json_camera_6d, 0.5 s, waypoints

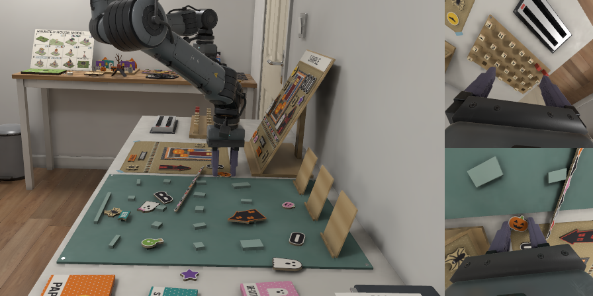R 4 62 1195, -4 96 29, -99 0 -14, 38. L -69 -262 1641, -4 96 29, -53 -27 81, 94. Base. Camera 1214, 4 -96 -29
{"right": {"position": [0.004, 0.062, 1.195], "rotation": [0.138, 0.292, -0.946, -0.990, 0.001, -0.144], "gripper": 0.038}, "left": {"position": [-0.069, -0.262, 1.641], "rotation": [-0.849, 0.116, -0.515, -0.526, -0.265, 0.808], "gripper": 0.094}, "base": [0.000, 0.000, 0.000]}

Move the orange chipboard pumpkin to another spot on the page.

{"right": {"position": [0.006, 0.034, 1.186], "rotation": [0.138, 0.292, -0.946, -0.990, 0.001, -0.144], "gripper": 0.031}, "left": {"position": [-0.070, -0.262, 1.641], "rotation": [-0.849, 0.116, -0.515, -0.526, -0.265, 0.808], "gripper": 0.094}, "base": [0.000, 0.000, 0.000]}
